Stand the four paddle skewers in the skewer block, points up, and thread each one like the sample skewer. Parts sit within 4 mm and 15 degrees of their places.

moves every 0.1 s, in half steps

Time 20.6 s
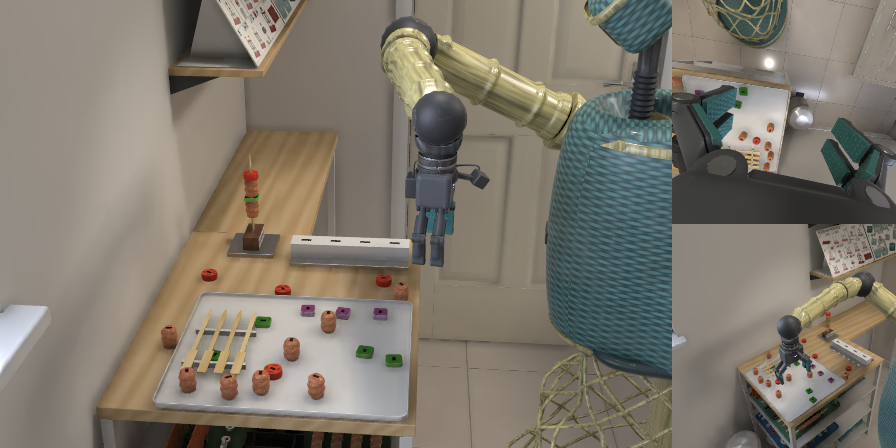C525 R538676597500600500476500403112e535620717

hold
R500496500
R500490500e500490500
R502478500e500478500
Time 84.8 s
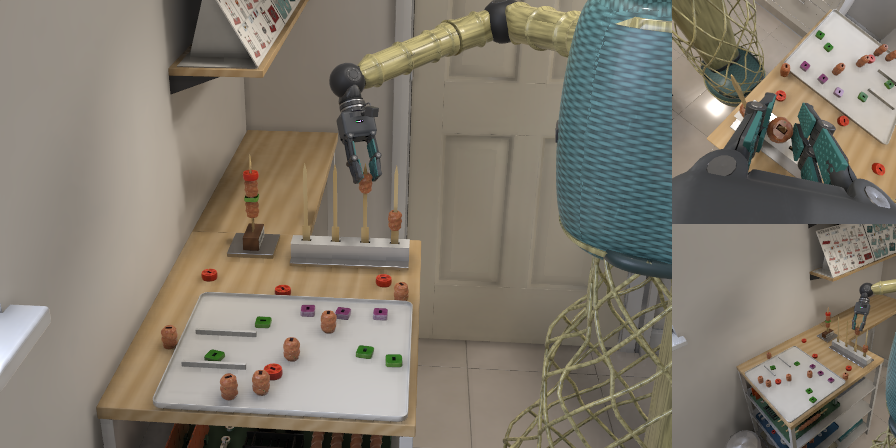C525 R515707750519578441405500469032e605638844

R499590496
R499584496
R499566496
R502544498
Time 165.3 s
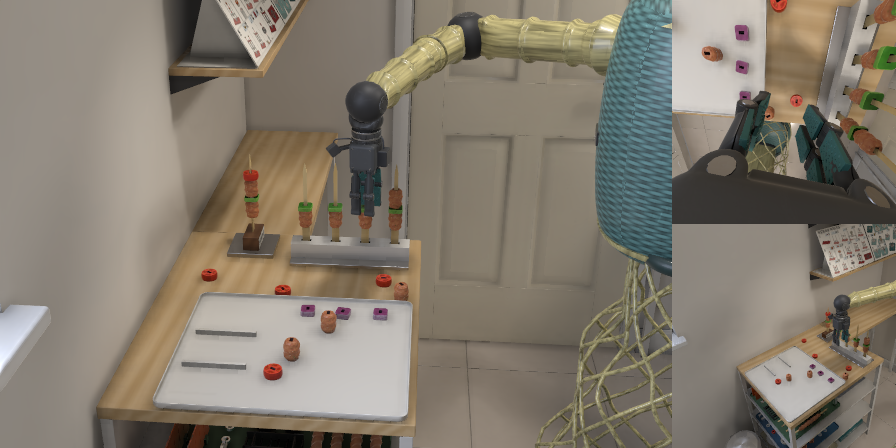C525 R513708708501600500528499596046e579639810

R462564417498488502500e442538431
R462562419500488502500e445538430
R462564419500488502500e446538424
R460566418498488502500e453540425
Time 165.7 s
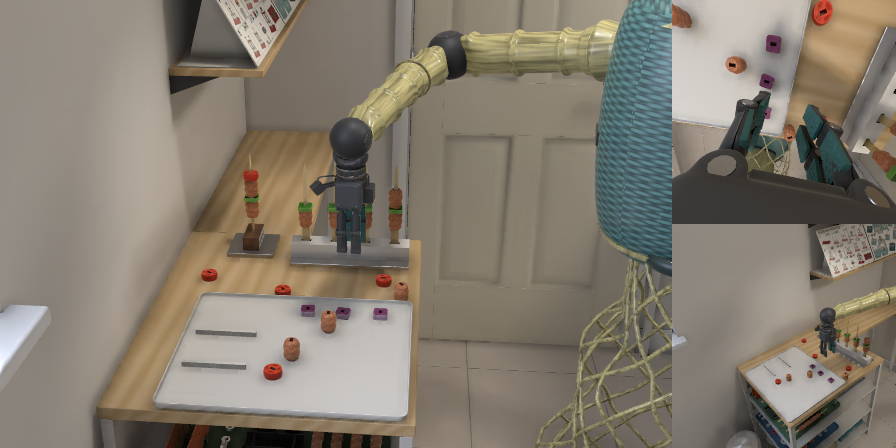C525 R504722691501600501519499598046e566646794

R460566418498488502500
R462566419498488502500
R463562423500488502500
R466560429500488502500
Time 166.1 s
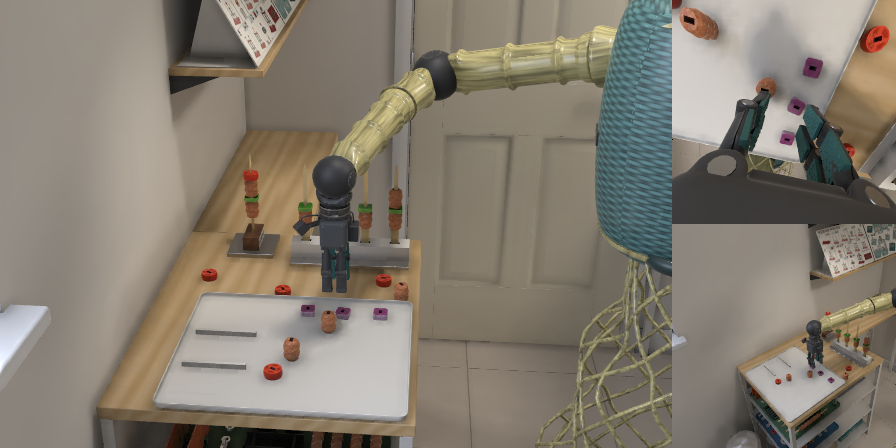C525 R496736674501600500510499599046e557654777

R474546444e480530443
R482530465498496502500e490524463
R491516483498496502500
hold
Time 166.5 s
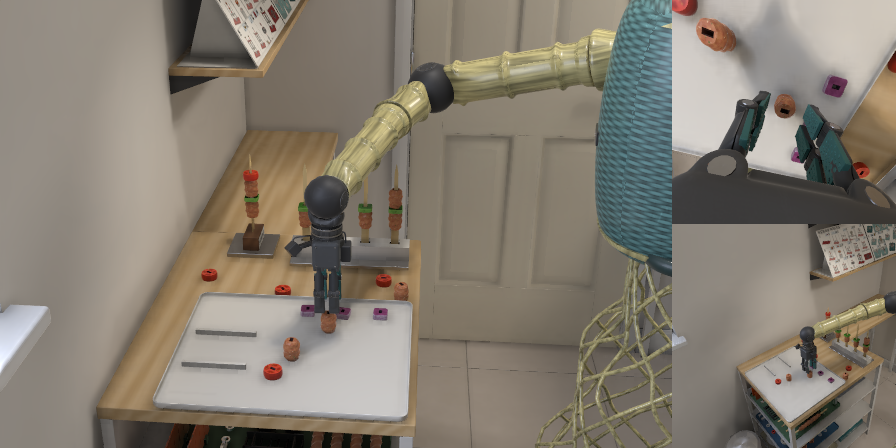C525 R493742667501600500507500600046e553658767

R500500500500500502500
hold
R500502500
R500522502
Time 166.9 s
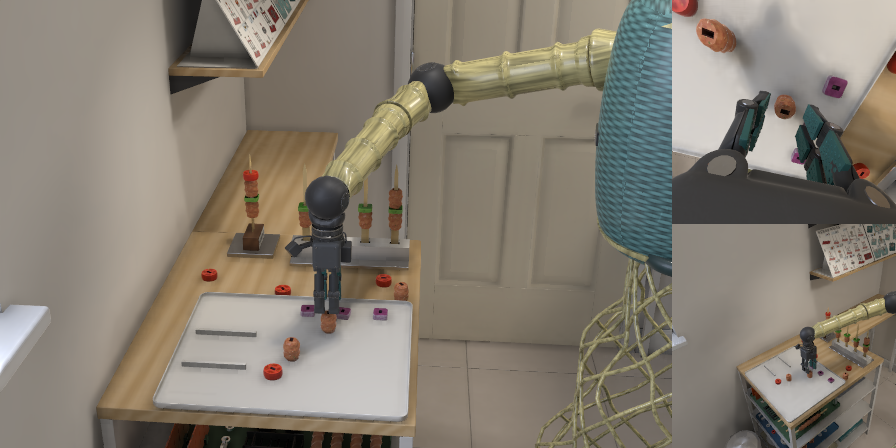C525 R493742667500600500507500600046e553658767

R501542504500502500500
R501544504
R500534500
R500518498
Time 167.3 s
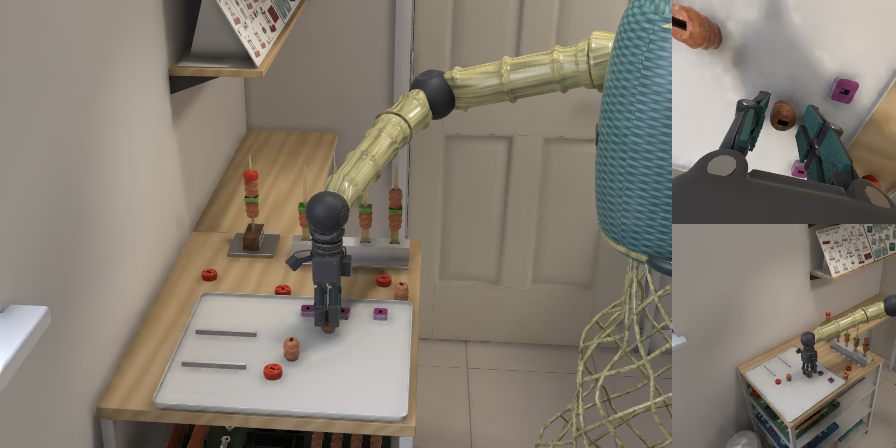C525 R493751667500600500508500600046e554662766

hold
hold
R500500500500500500477
hold
hold
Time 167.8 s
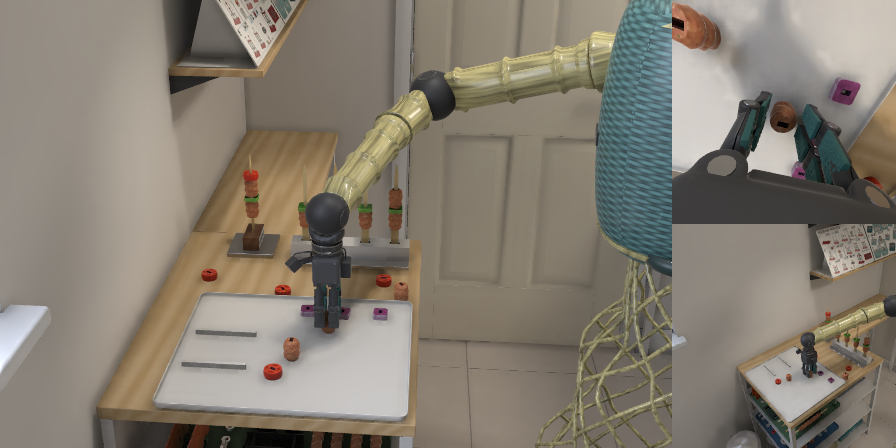C525 R493751667500600500508500600034e554663766

hold
hold
hold
R503474508500502502500
R505448519500506502500
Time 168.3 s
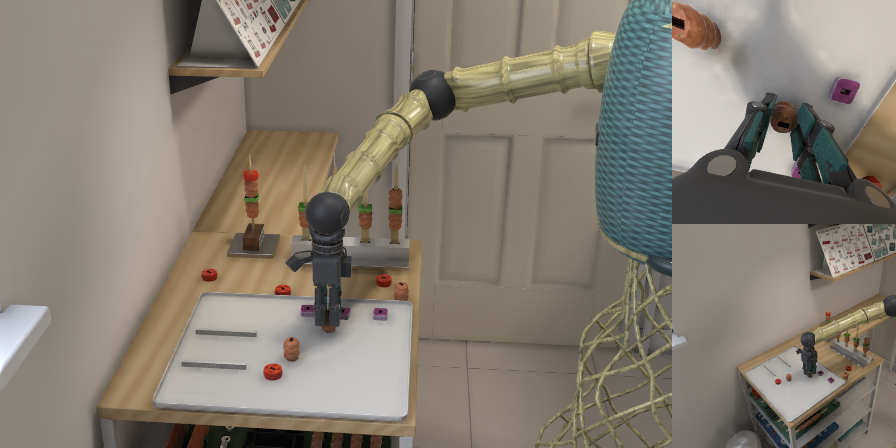C525 R493749668499600500508500600031e554662767

R510434535500518500500e511474543
R514438548500530498500
R513440555500536498500
R514442557500538498500
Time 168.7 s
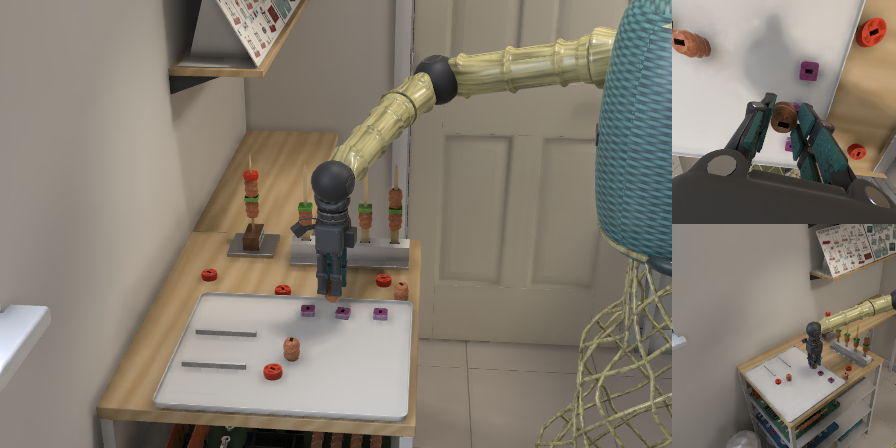C525 R495735677499600500527500596031e558656778

R516442556500538498500
R516442558500536498500
R514442560500536498500e529478554
R516444560500538498500e531480552
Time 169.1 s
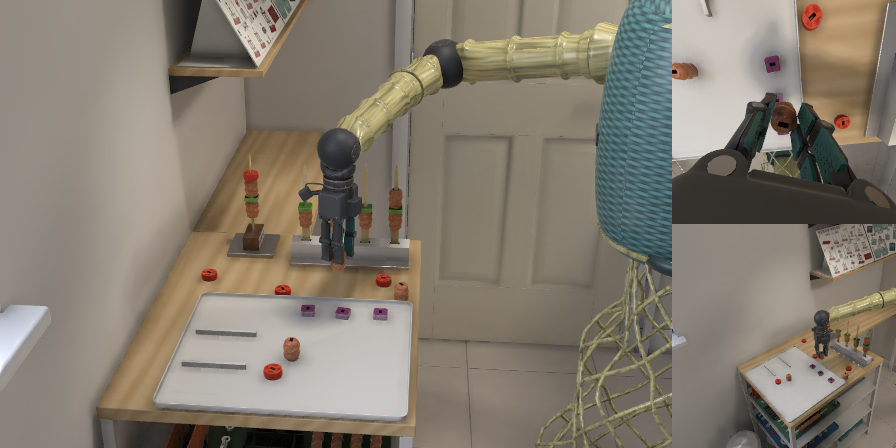C525 R499723690499600500553501585031e564650790

R516444560500538500500e533478551
R516444560502536500500e533474549
R516446560502536498500
R514446560500536498500
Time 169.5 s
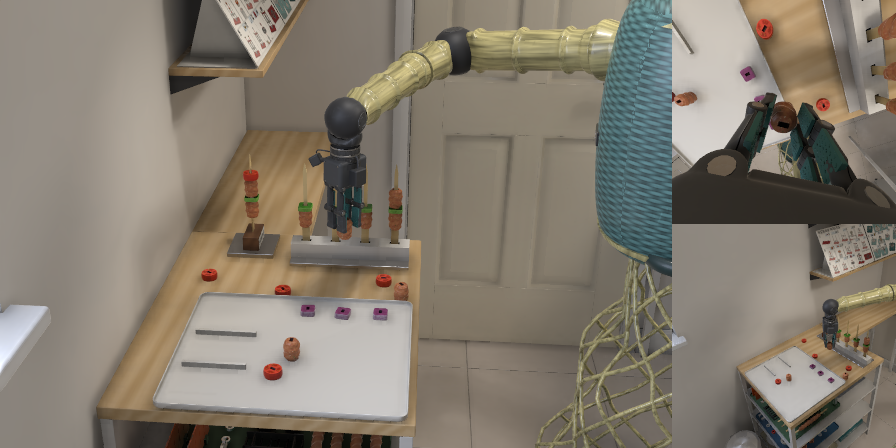C525 R502711703499600500574501567031e571645801

R514448560500536498500
R516450560500536498500
R516452560500538500500e540482542
R517452562500538500500e542482542
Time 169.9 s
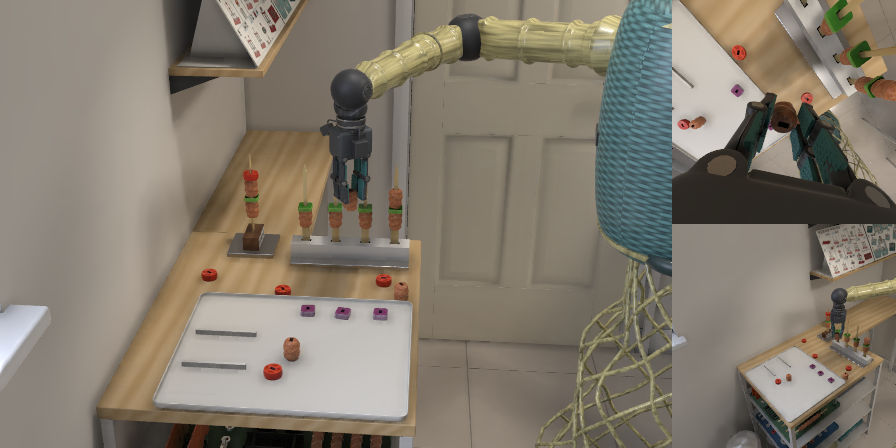C525 R505700716499600500590501544031e579639811

R517454564500536498500e541480540
R517456564502536498500e541480538
R517462564502536498500e545484539
R517466564500536500500
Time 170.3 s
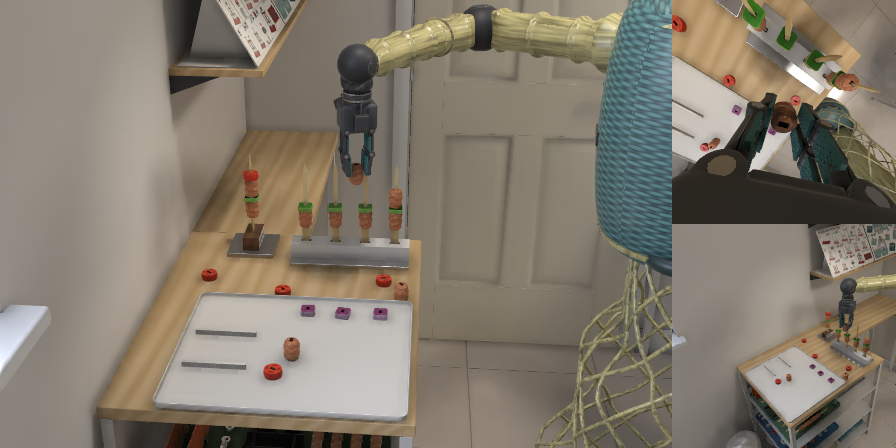C525 R509691731500600500598500518031e589635820

R517472566500534500500
R517478562500532500500
R512488549500524498500
R508496533502516498500
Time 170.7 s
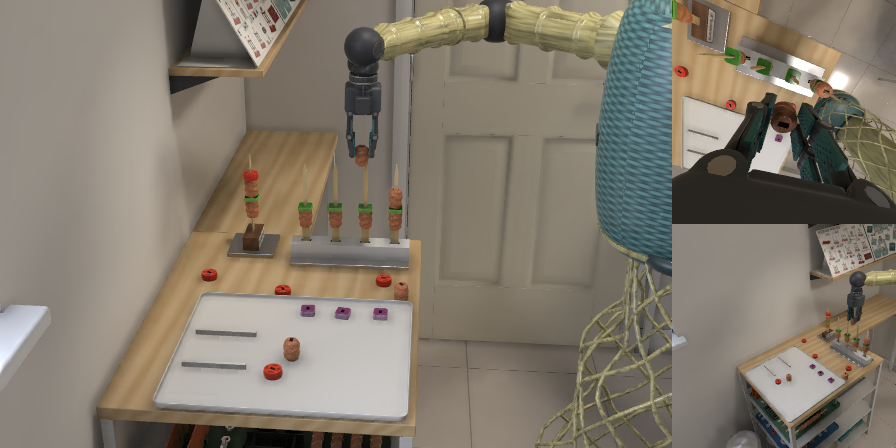C525 R512686744499600499600501495031e599632827

R505500515502508500500
hold
hold
R500500498
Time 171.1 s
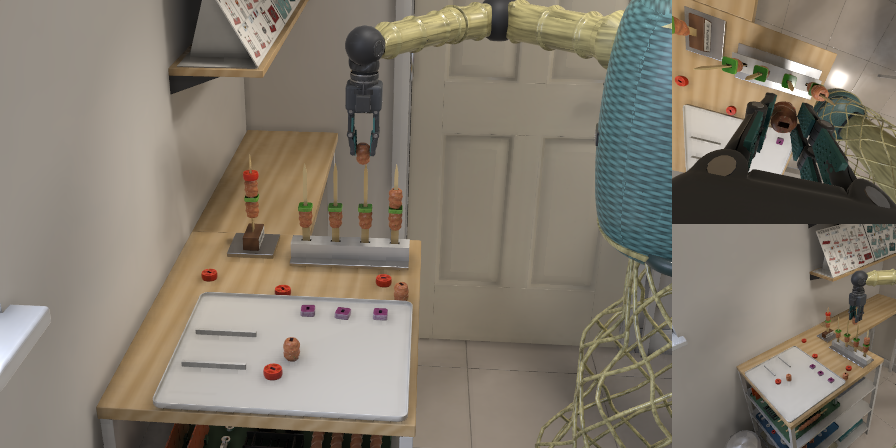C525 R513686746500600500600500491031e600632828

R500500502
R505502517500502498500e514508508
R511504531
R511508531
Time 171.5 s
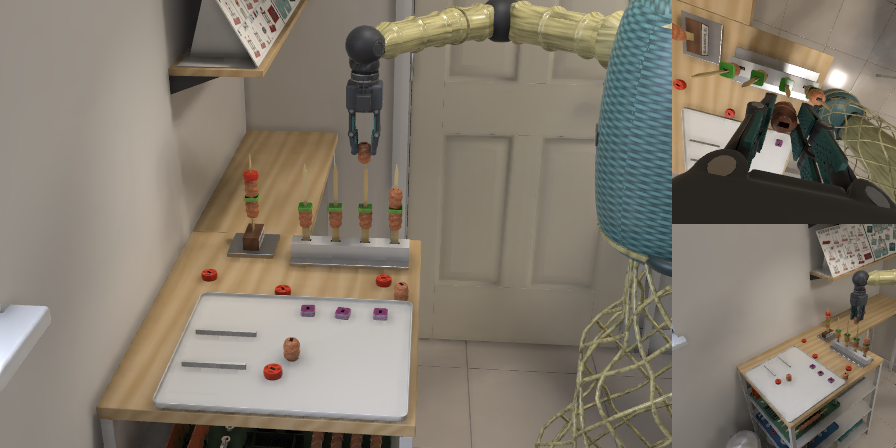C525 R514687749501600500600499491031e603633830

R506512523
R502518510
R500524500
R500532498
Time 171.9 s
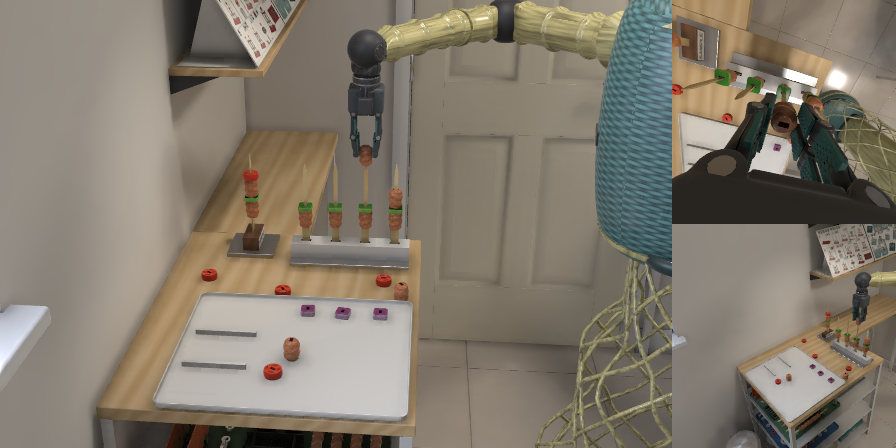C525 R515690753500600500600500491031e605634831

R502540498
R501556496e499530496
R499570494
R499578492
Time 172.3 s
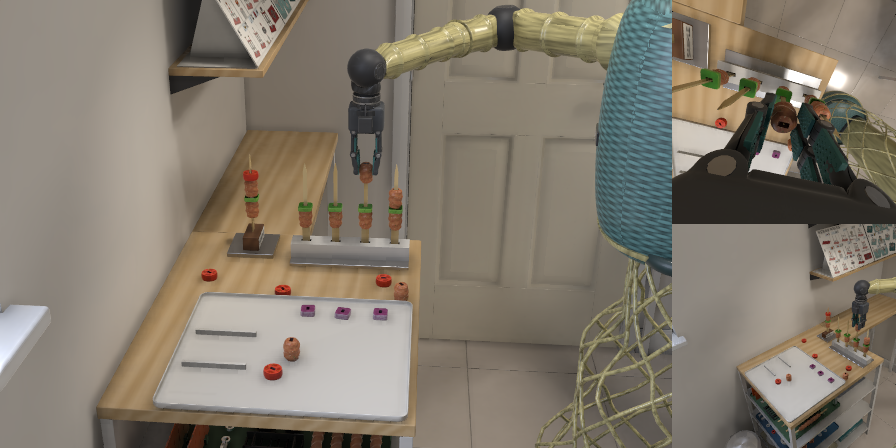C525 R515702752501600500600499491031e605639830

R499574492
R501560494
R501538496
R502518498
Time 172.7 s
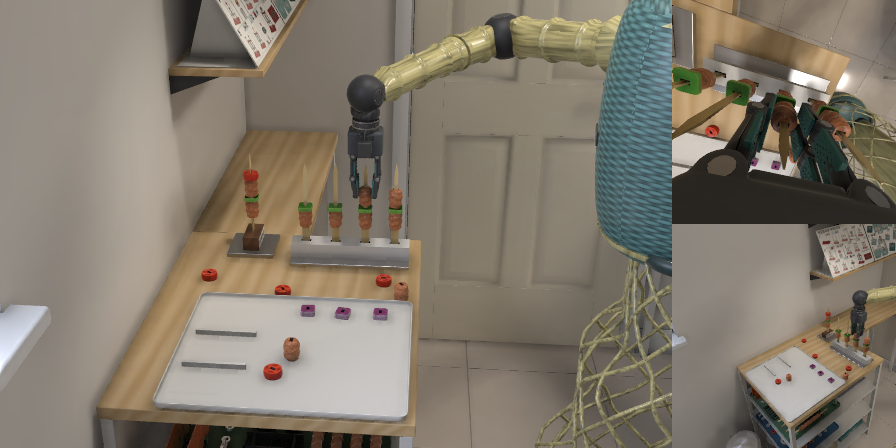C525 R515715751501600500600499491031e604644829

hold
hold
hold
R500500500500502500515
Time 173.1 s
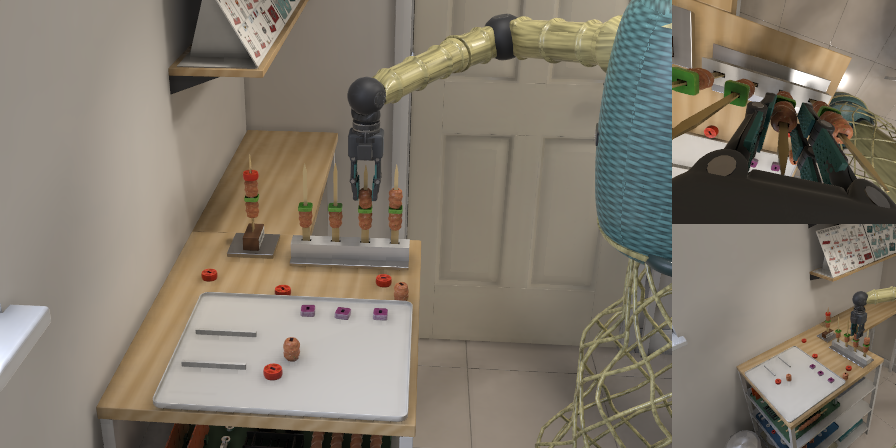C525 R515716751500600500600500490031e604644829

hold
R500500498500500500500
R500500498
hold
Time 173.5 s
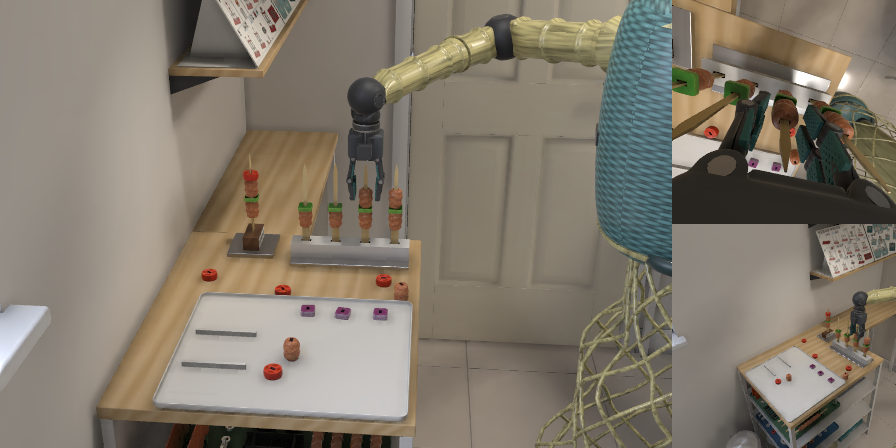C525 R515716751500600500600500490046e604644829

hold
R500468500e500496500
R500436498
R498410488
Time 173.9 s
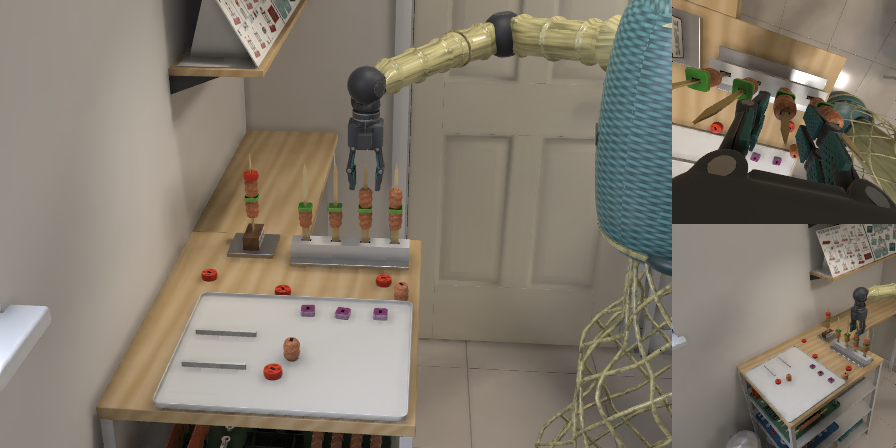C525 R515708751500600500600500490046e604642830

R494402477500498500500
R485414460500488500500e464470482
R478438443502476498500
R471468424502468498500
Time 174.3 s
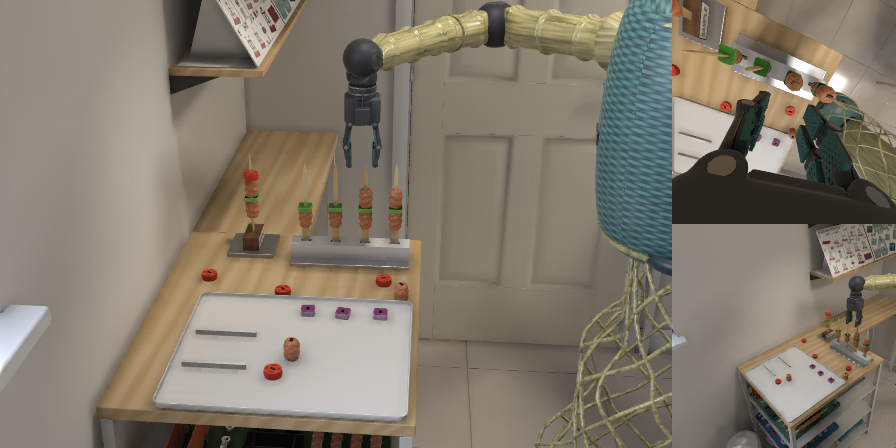C525 R511691741500600500600500502046e598635826

R464492411500464500500
R465516404500464500500e427514443
R465528404500464500500e431524441
R466540406500462500500
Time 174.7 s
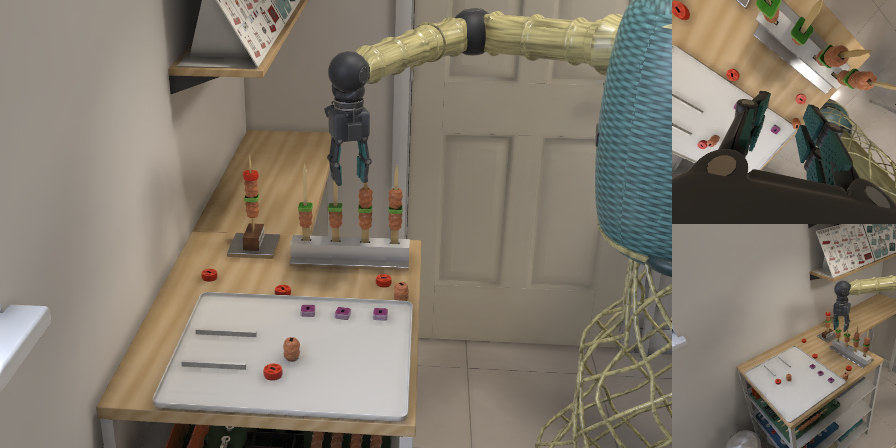C525 R504695721501600500596499529046e582637814

R466542406498462502500
R468546406498462502500
R468546408500462502500e444528430
R466550408500462502500
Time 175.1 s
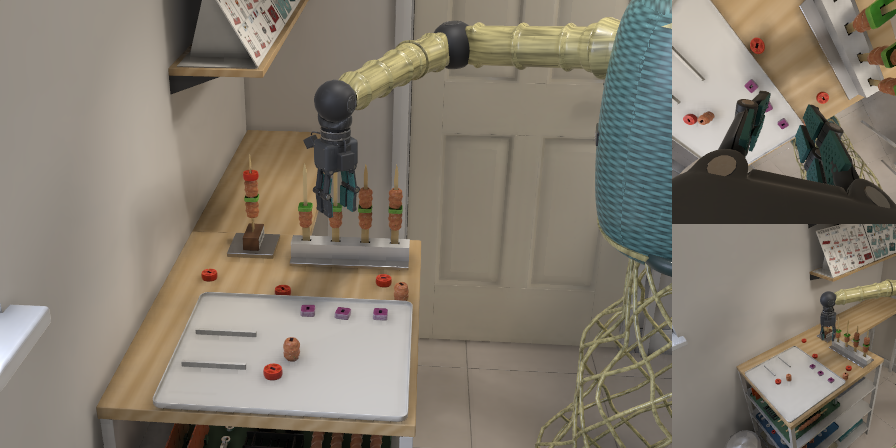C525 R497705701501600501583499555046e569641799

R466552408498464500500
R466552410498464502500
R468552410498462502500e456528422
R468552410498462502500e460532420
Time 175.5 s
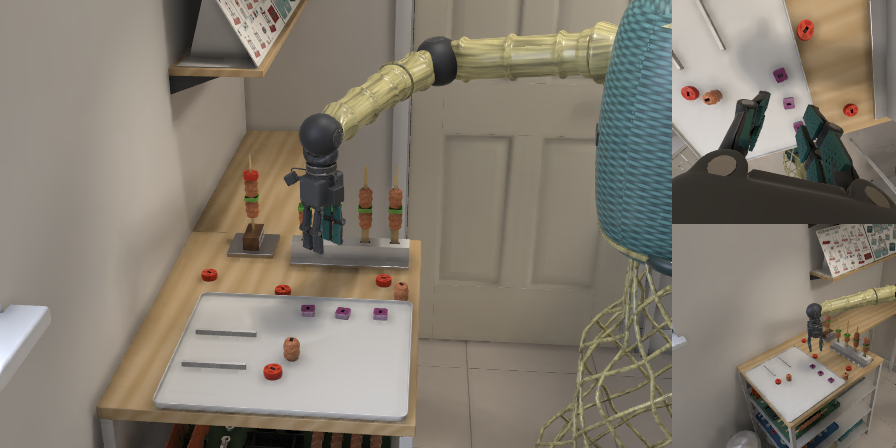C525 R490716681501600500565499576046e558647782

R466554410500462502500
R466554410500462502500
R466554410498464502500
R467554412498464502500
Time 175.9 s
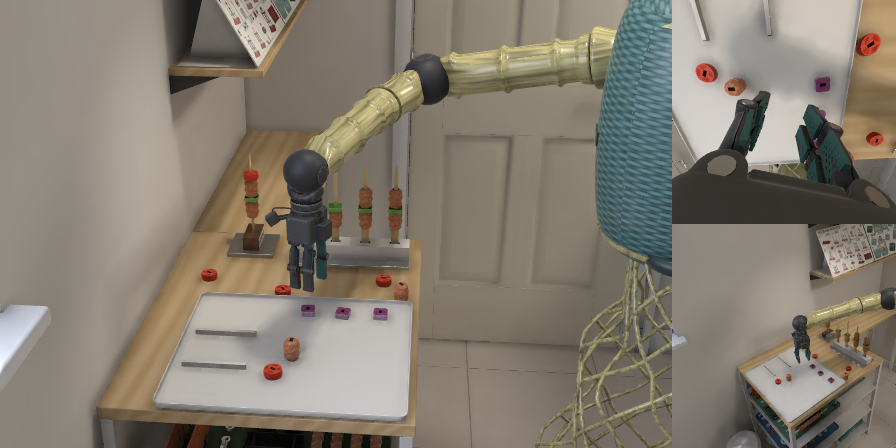C525 R482728662501600500541499591046e550652762

R467554412498462502500e478530408
R469554414498464502500
R472550420498468502500
R477538439500474502500
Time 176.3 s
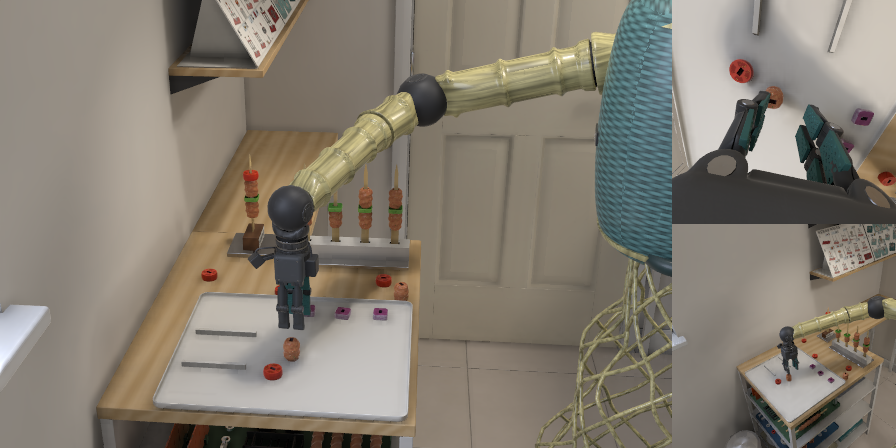C525 R476739644501600500516500599046e545658741

R485526462500482502500
R491512483
R497504496498498502500
hold
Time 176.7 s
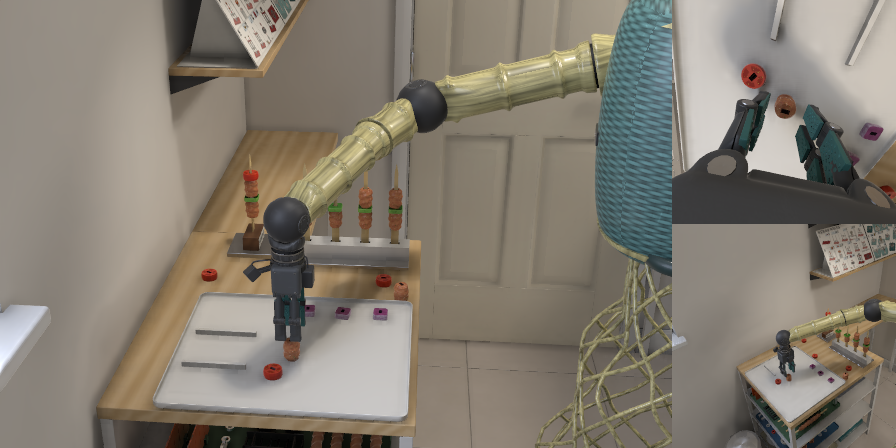C525 R475742641501600500510500599046e545659734

hold
R500522502500502502500
R501542504
R501546504500502500500
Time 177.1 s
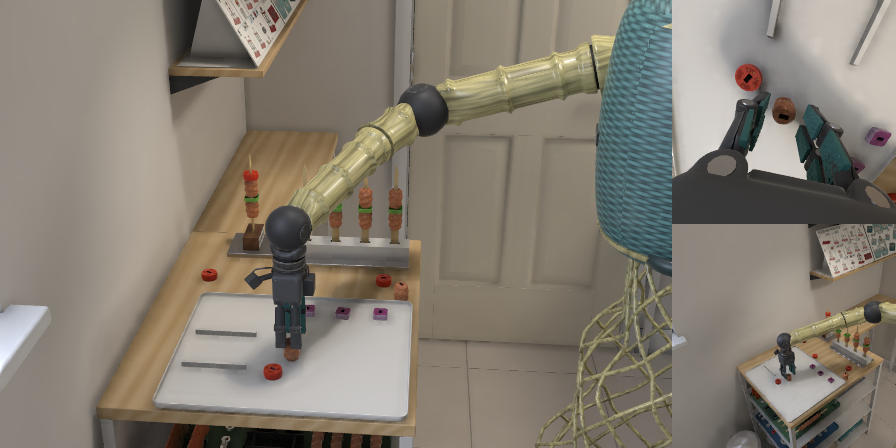C525 R475747641500600500511500599046e545661734

R500534500
R500520500
hold
hold
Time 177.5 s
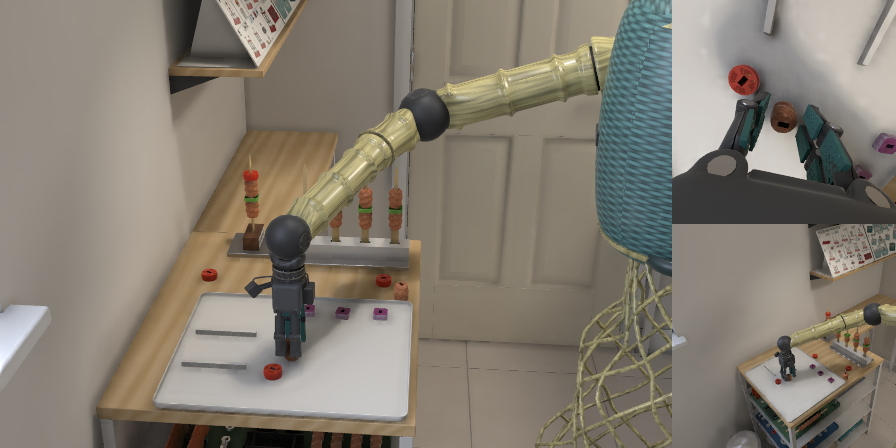C525 R475751641500600500512500599046e546664733

R500498500500500500477
hold
hold
R502500500
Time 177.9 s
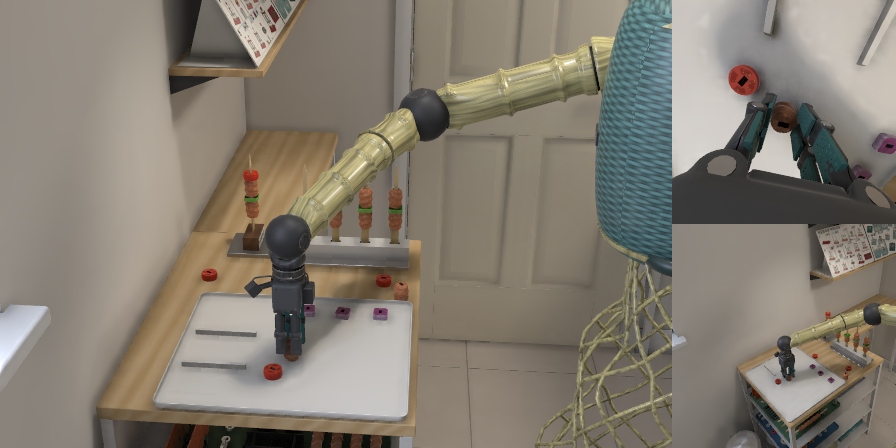C525 R474751641500600500512500599031e546663733

hold
hold
hold
R502472512500504500500
R507446527500508502500
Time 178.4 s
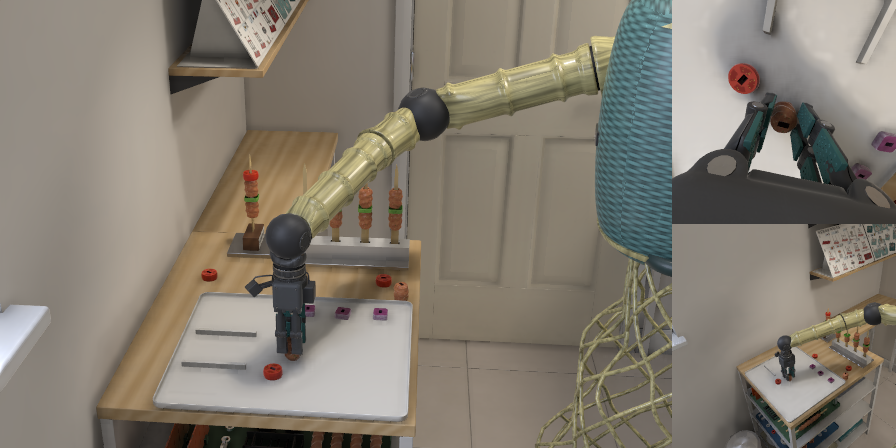C525 R475749642500600500513500599031e546662735

R511430553500520500500e503472566
R517432574500532498500
R516432584500538498500
R517434586500540498500
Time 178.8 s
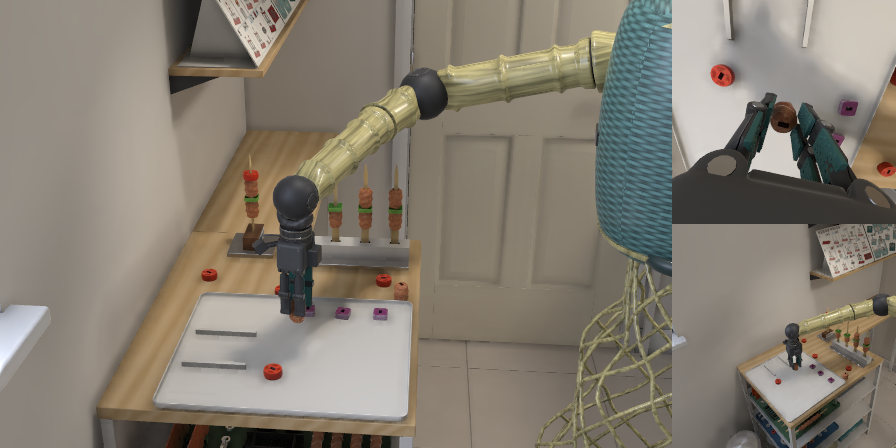C525 R478734656499600500533500594031e547656752

R519434588500540498500
R519434590500540498500
R519436590500540498500e531476584
R517436590500540498500e532474580
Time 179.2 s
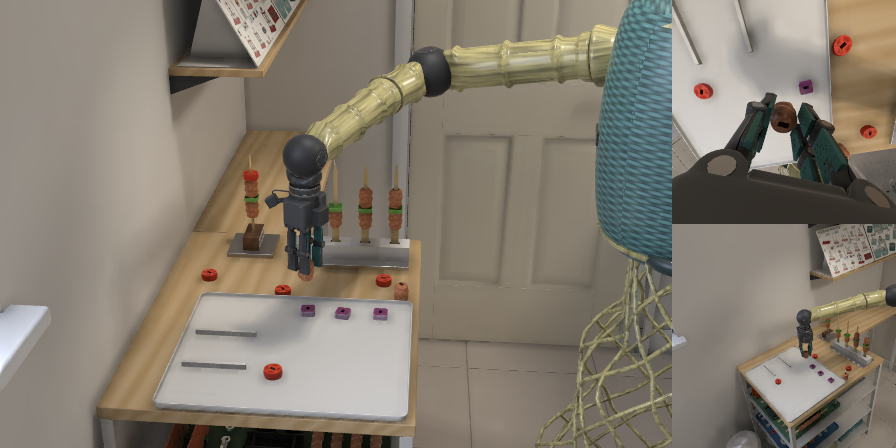C525 R482720675499600500559501581031e553649771

R519438590502540498500e535476577
R519440590502540498500e537472575
R520442592500538498500e541472574
R518442592500538498500e543470572
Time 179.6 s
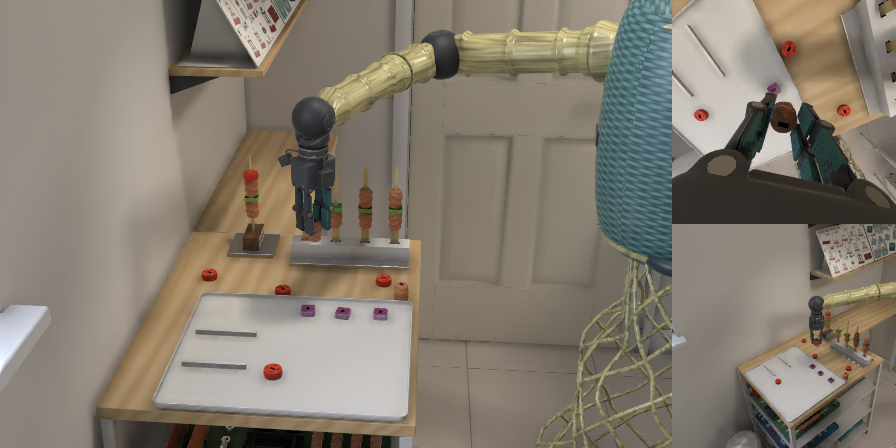C525 R486707695499600500580501560031e561643788

R520444592500540498500e544472568
R520446594502540498500e548474567
R518448594500540498500e549478563
R520452594500540498500e551478560
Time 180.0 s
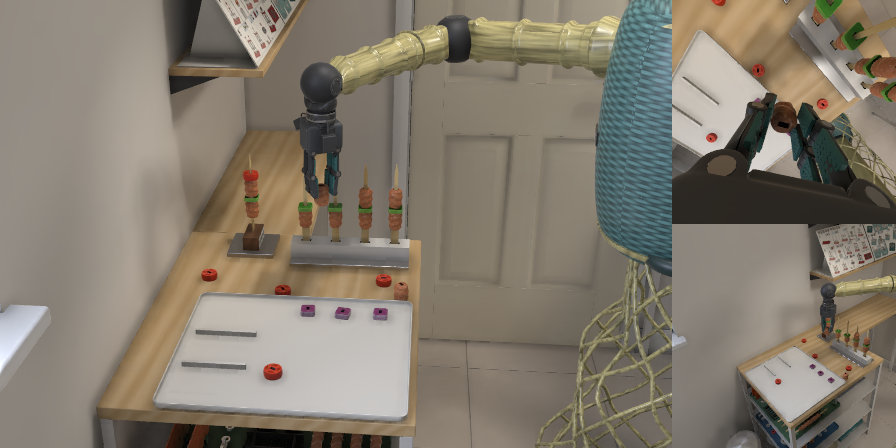C525 R490696715499600500594501534031e572638803

R520456596500540500500e555480560
R520460596500538500500
R520468594502536498500
R519476588502534498500
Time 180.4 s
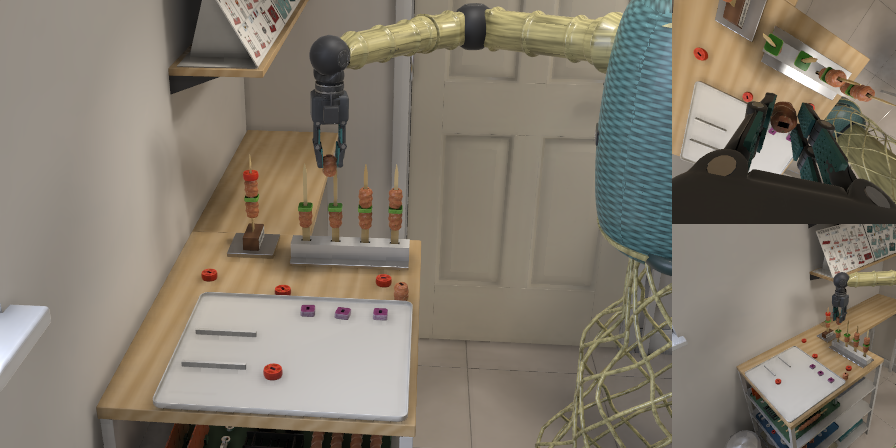C525 R494687736499600500600501506031e584633816

R514486571500528500500e545496537
R510496549500520500500e530506523
R506500523e514504510
Re502500502
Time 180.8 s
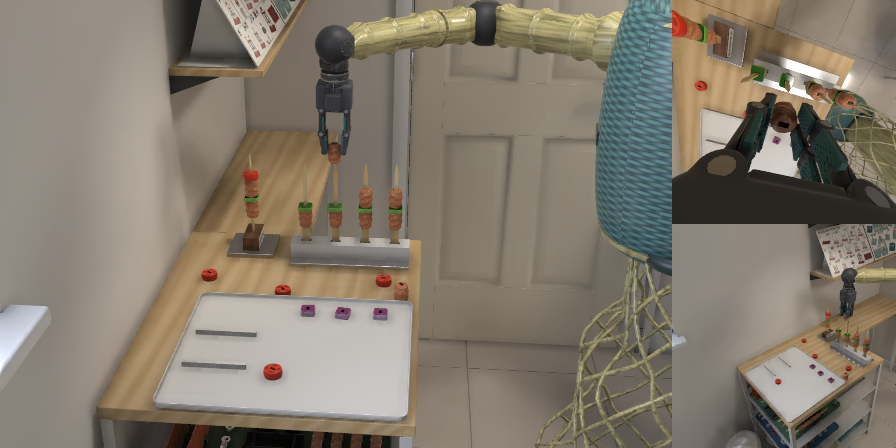C525 R497686747500600500600500491031e591633822

hold
hold
hold
R500500500
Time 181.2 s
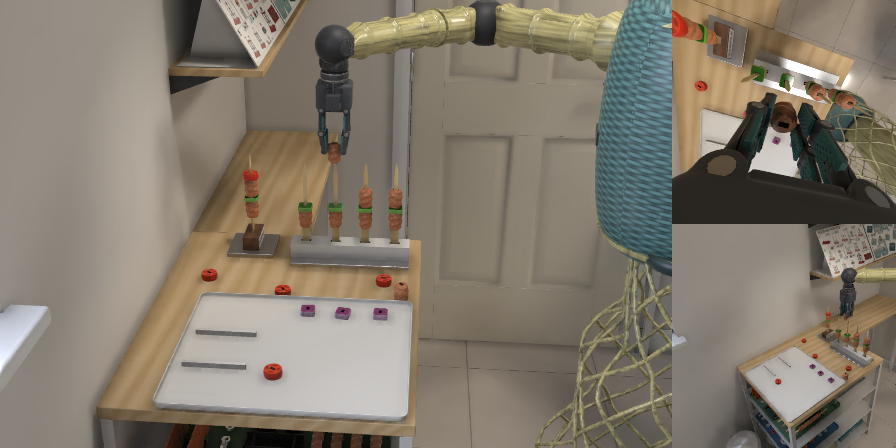C525 R496686747500600500600500491031e591633821

R501502508
R502504526500502498500
R503506532
R504512526
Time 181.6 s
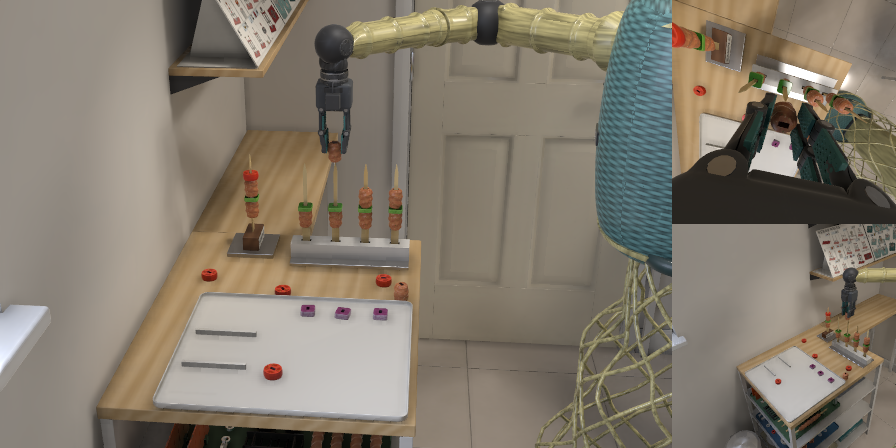C525 R497686752500600500600499491031e593633823

R502518514
R500522502
R500526498
R500534498
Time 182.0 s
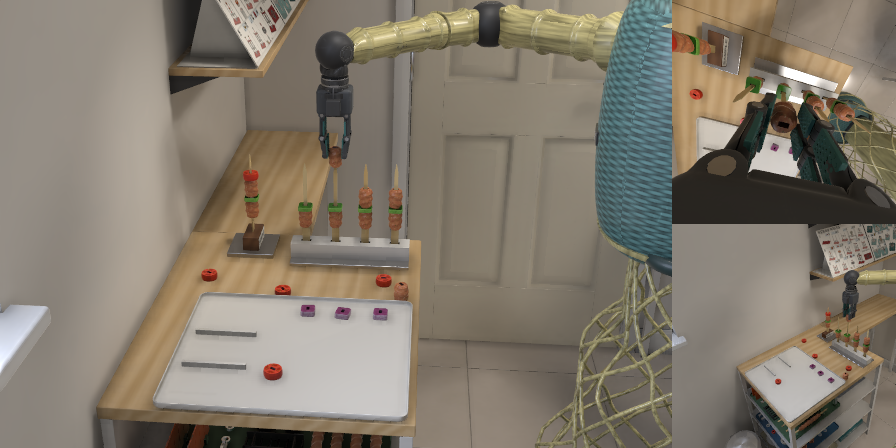C525 R497691753501600500600499491031e594635824

R500548500
R500564500
R500574500e504538497
R500576500
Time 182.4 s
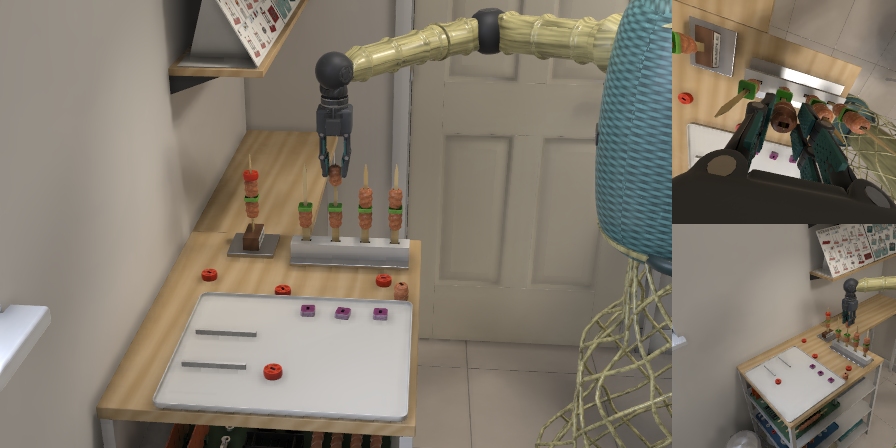C525 R497704754501600500600499491031e594640823

R502568500
R502550498
R502528498
R500510498
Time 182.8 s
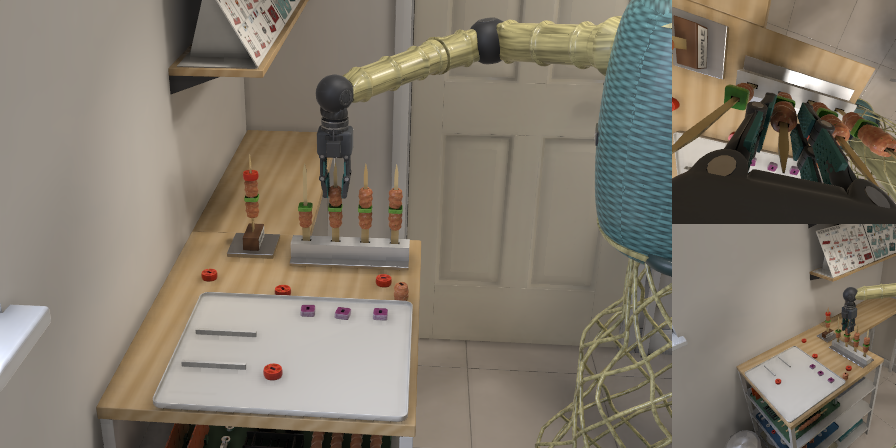C525 R497716754501600500600499491031e594645822

hold
R502500500
hold
hold
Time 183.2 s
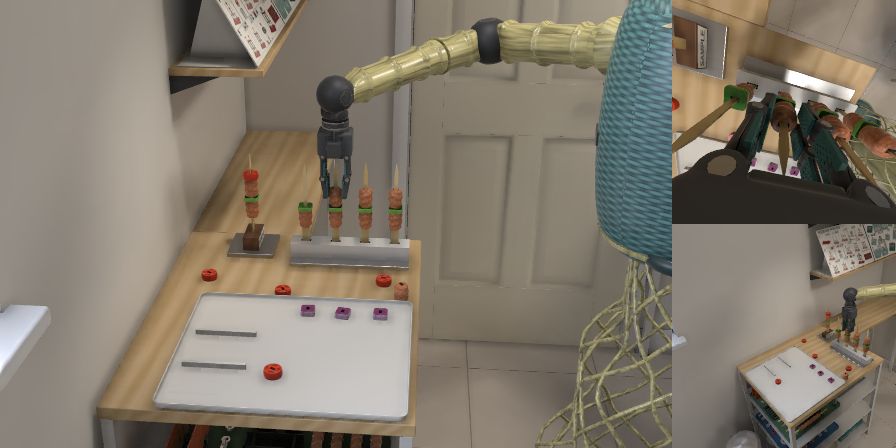C525 R497716754500600500600500491031e594645822

R500500500502500500515
hold
R500500498500500500500
hold
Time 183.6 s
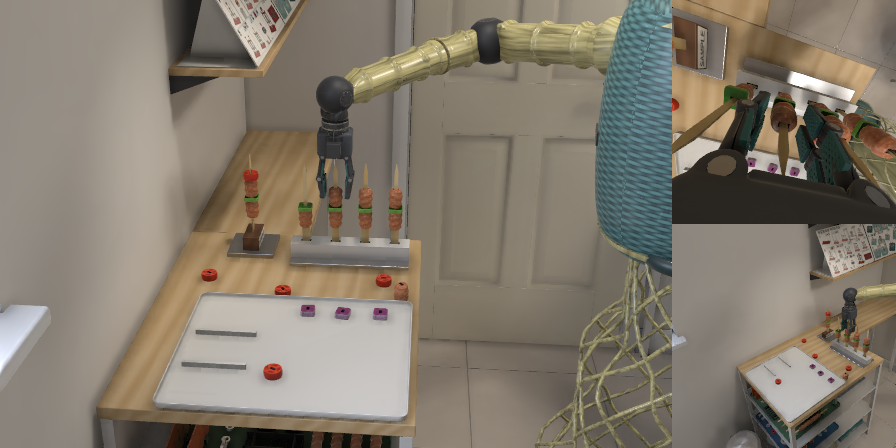C525 R497716754500600500600500491046e594645822

hold
hold
R500470500
R500438500
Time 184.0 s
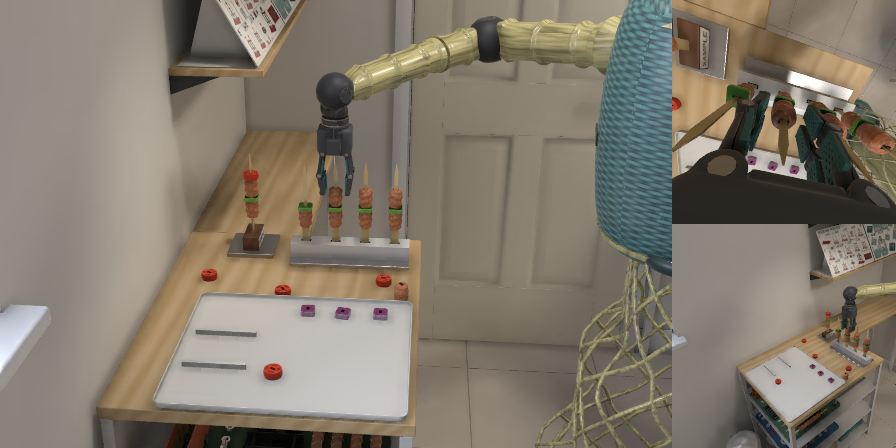C525 R497712754500600500600500491046e594644823

R502412498e501468506
R505404493e499466504
R514412477500498500500e496464503
R529432455500496500500e494472499
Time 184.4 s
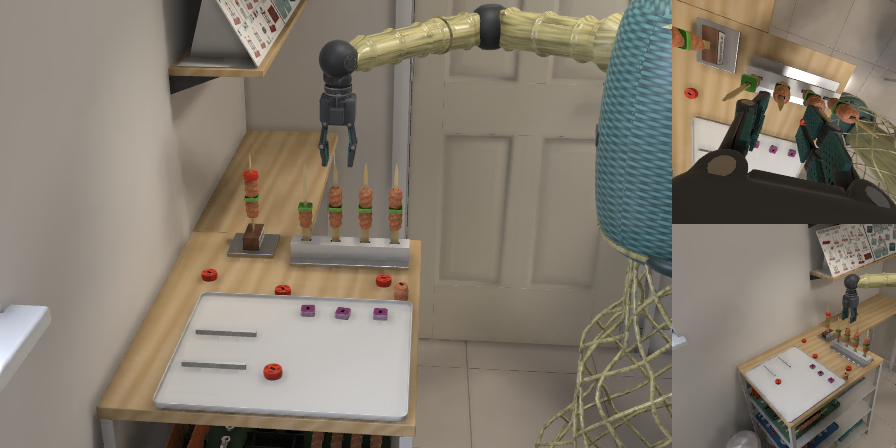C525 R499693751500600500600500491046e594636824

R543462432500494498500e491492493
R553490416500492498500
R554520414500492500500
R553542420500492500500
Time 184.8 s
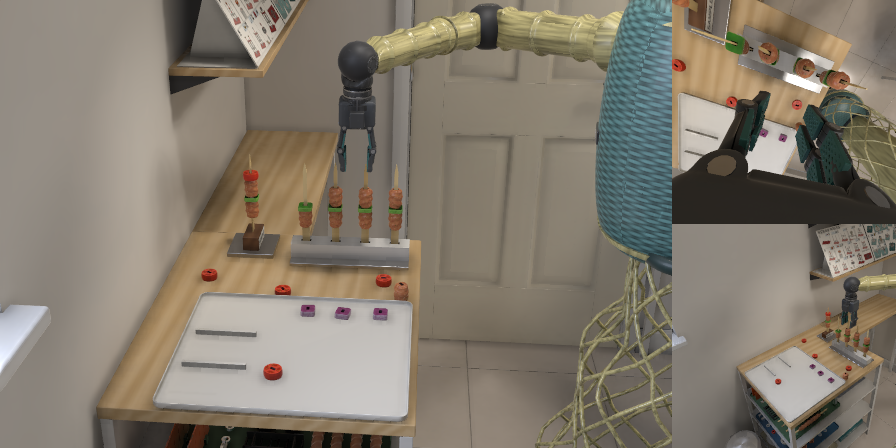C525 R510693734499600500600501497046e592636822

R548558427500492498500
R543566432500492498500e483540483
R540576436500492498500e485546482
R539580441498492500500e486546480
